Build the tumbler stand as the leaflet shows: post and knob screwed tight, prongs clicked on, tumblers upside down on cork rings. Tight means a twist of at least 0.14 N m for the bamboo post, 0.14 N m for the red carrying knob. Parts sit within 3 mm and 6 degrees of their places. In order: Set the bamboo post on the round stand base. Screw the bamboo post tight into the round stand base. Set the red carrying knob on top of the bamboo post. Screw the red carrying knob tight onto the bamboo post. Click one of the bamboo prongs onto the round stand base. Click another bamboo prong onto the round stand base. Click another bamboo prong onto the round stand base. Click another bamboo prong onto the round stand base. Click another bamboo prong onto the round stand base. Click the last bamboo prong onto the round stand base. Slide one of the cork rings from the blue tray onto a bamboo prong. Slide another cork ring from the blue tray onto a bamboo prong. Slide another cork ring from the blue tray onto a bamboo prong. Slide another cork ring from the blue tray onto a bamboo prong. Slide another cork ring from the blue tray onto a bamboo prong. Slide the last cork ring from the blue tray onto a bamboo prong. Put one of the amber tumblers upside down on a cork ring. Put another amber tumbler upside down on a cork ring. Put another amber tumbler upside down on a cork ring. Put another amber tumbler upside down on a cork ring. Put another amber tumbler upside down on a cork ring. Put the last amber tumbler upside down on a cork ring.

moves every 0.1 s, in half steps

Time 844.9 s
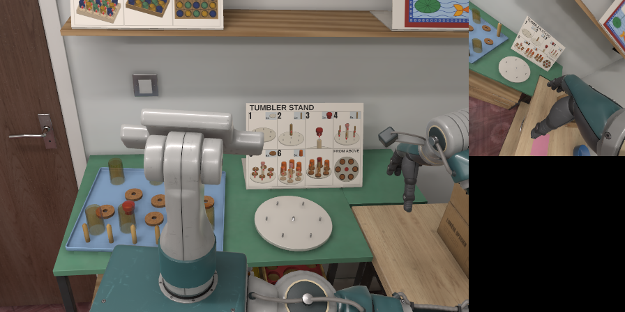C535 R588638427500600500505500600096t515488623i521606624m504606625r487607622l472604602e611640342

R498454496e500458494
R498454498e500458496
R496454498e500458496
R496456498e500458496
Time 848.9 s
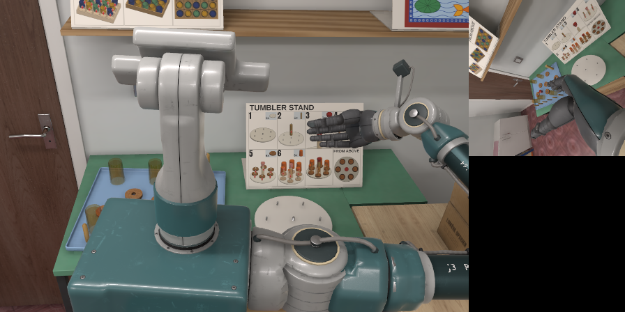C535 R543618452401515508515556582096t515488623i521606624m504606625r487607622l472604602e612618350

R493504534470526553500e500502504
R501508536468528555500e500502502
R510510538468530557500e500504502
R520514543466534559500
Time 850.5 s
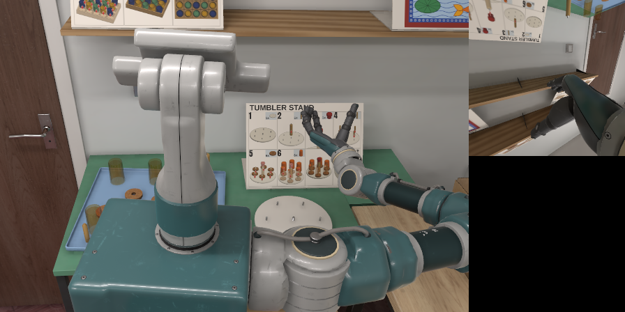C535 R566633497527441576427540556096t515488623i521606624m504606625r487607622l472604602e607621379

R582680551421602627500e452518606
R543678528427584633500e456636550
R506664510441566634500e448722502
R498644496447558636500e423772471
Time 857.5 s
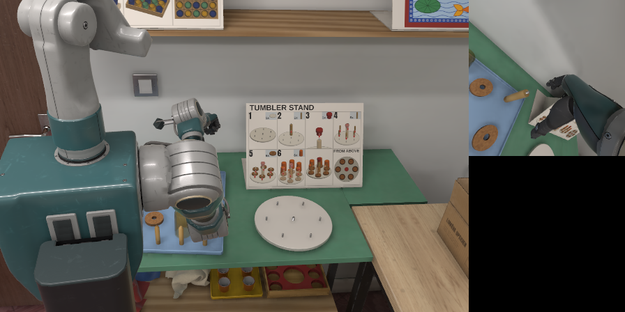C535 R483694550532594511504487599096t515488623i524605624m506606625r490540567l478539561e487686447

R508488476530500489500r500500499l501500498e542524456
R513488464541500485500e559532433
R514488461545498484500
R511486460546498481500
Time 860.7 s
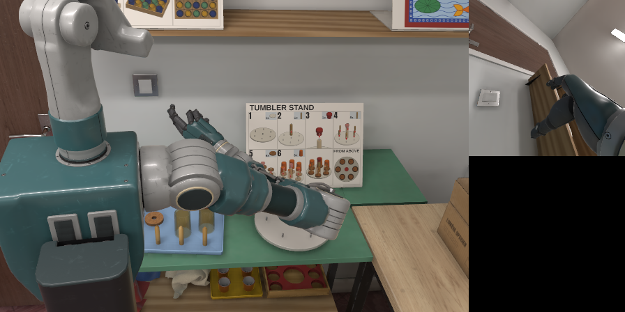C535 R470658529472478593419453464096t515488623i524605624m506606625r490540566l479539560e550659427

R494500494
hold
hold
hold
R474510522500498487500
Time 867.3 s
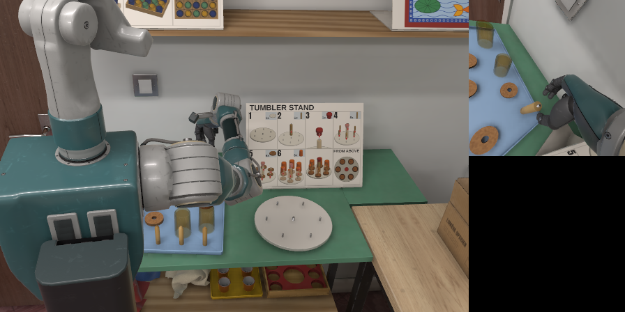C535 R480704562500600500448500586042t515518624i524575625m506575625r490540566l478539560e506668462

R499532498
R499544496
R499544496
R499534496
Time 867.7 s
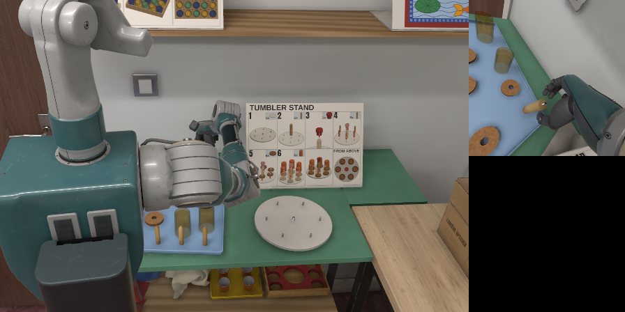C535 R481712563500600500448500586042t515518624i524575625m506575625r490540566l478539560e505669462

R499520496
R499510496
hold
hold
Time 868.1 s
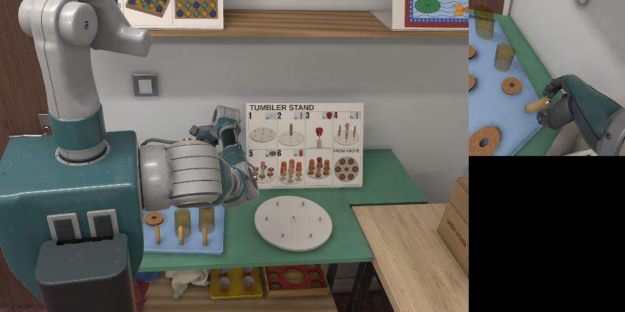C535 R481716563500600500448500586042t515518624i524575625m506575625r490540566l478539560e504670461

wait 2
R497498497t500504500i500495500m500496500
R497500497
Rt500504500i500495500m500496500
Rt500503500i500495500m501496500
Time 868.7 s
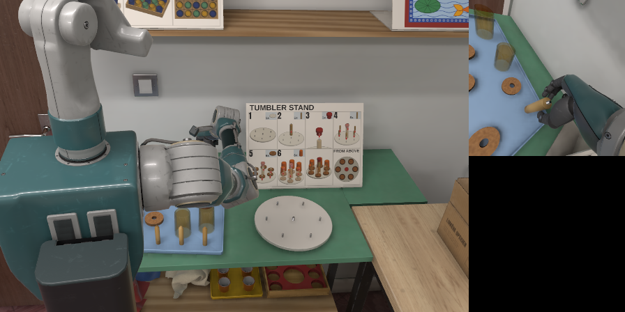C535 R480716563500600500448500586033t515522624i524570625m506571625r490540566l478539560e504670461

Rt500503500i500495500m501496500
Rt500503500i500495500m500496500
Rt500503500i500495500m500496500
Rt499503500i500495500m500496500
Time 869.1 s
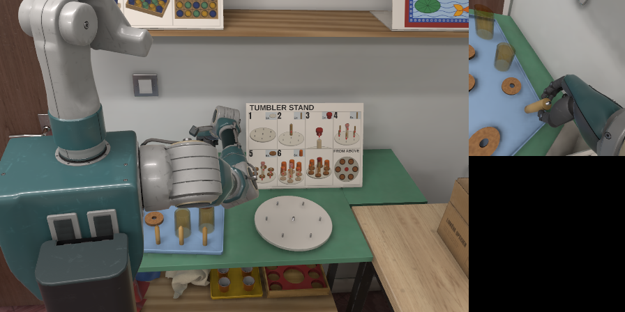C535 R480716563500600500448500586025t516525624i524564626m506566625r490540566l478539560e504670461

Rt499503500i500495500m500496500
R497496497t500499500i500500499m500496500
R497490497i500500499m500496500
R499482496m500496500
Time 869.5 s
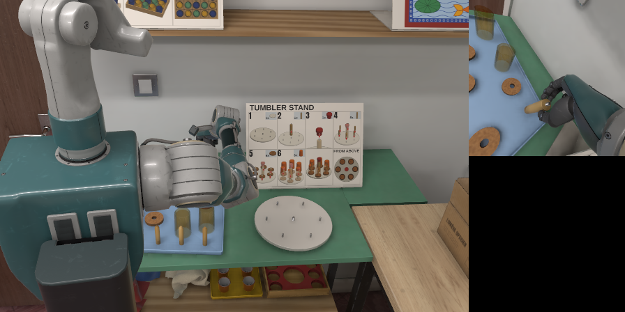C535 R480715563500600500448500586023t515524624i524563625m506561625r490540566l478539560e504670461

R499468496i500501500m500495500
R499460496m500495500
R499462496m500495500
R499470498t500502500m499500500
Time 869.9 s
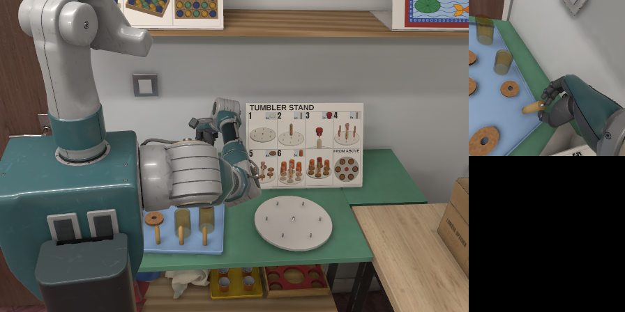C535 R480708563501600500448500586020t515524624i524564625m506556625r490540566l478539560e505669462

Rt500508499i499497500m500498499r500500499l501500499
R497492497t500503500i500499500m500498500r500501500
Rt500505500i500496500m500496500
Rt500503501i500496501m500496501
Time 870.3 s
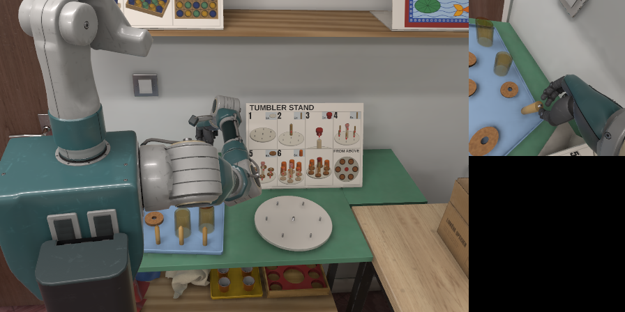C535 R480707563500600500448500586012t515530624i524561625m506553625r490541566l479539559e505668462

Rt500504500i500496500
Rt500505500i500495500m500498500
Rt500505500i500494500
Rt500505500i500495500
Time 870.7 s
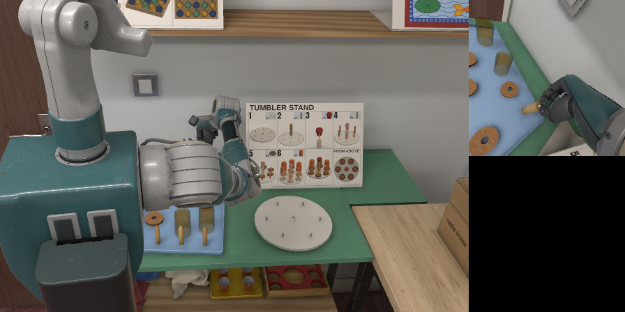C535 R480707563500600500448500586003t515535624i524555626m506551625r490541566l479539559e505668462

Rt500505500i500494500
R507492491500494500500t500505500
R528482477500482500500t500505500
R556476459501474502500
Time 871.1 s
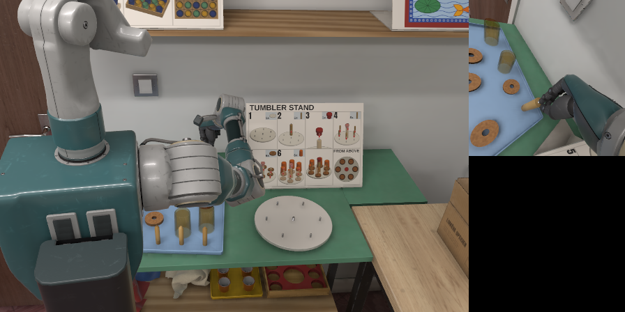C535 R484705560501600500442500581000t515540625i524551626m506551625r490541566l479539559e508668461

R581482440501474502500t500507497i499496498m500496498r500500499
R597490428500472500500t501511496i498494497m500494497r500500497l500500498
R602496424498470501500t501512495i498494497m499494497
R602498424499468503500t500505499i499498499m499498499r500500497l501500497
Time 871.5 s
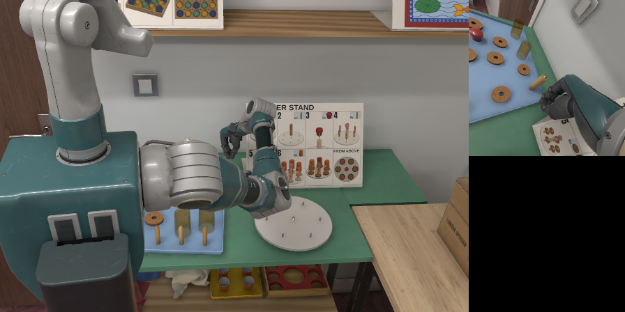C535 R504703546500600500426500568000t515542624i524550625m506549625r490541564l479539558e522669452

R602498424499466503500t500502499r500500497
R604498423498466501500r500500497l500500498
R604498423498466501500l500501498
R604498423498468501500r500501498
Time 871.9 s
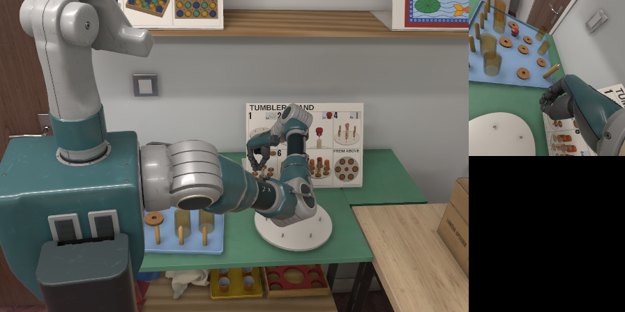C535 R526703531500600501412500548000t515541624i523550625m506550625r490540561l479540555e535666443

R602498424498468501500r500501499
R602498424498470501500
R599500427499472503500
R584506437501476502500
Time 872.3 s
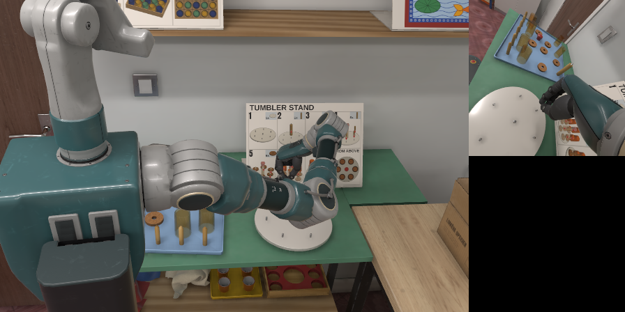C535 R547704516499600501404499529000t515541624i523550625m506550625r490541560l479540554e545661436

R556518455500478500500
R531520472499482498500
R511510488497490499500
hold
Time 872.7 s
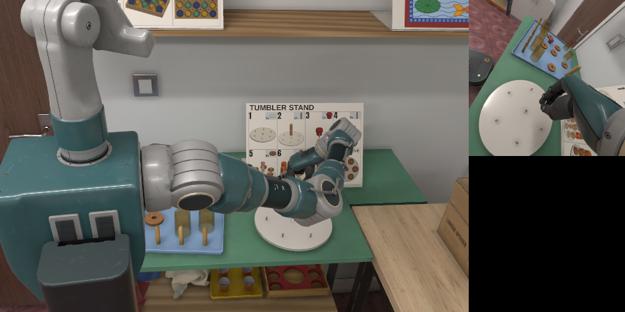C535 R553707512500600500402500519000t515541624i523550625m506550625r490541560l479540554e546658436

hold
hold
hold
hold
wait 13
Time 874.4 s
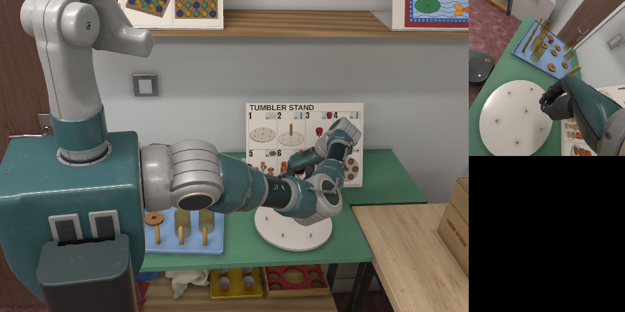C535 R553707512500600500402500519000t515541624i523550625m506550625r490541560l479540554e546658436

R483480506500506500500i500499500m501500500r500500501l500500501
R464464519502512499500t500495501i501507501m501508501r500500502l500500502
R434468540502514499500t500484501i502520502m501520502l500499504
R408484558500514500500t500477501i502520500m501524501r500500502l500499504
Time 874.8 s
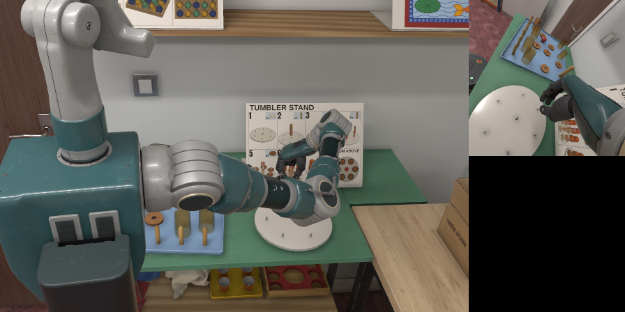C535 R544702518500600500404500527014t515532625i525562627m507562626r490541562l479539557e545659437

R393494570500516500500t500482500i500518499m500518499r500500502
R390496573499518498500i498510499m499509499
R391496570502520499500r500500502
R391496570502520499500i499502500
